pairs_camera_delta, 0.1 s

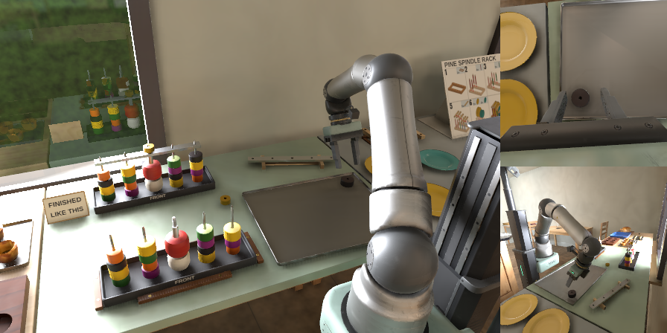R 301 -12 1204, 17 98 7, -93 19 -31, 55. Base. Camera 718, 1 -85 -53

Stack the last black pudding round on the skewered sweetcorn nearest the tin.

position x=+7 y=+3 z=+7 rotation rx=+0.2 ry=+0.0 rz=-0.2
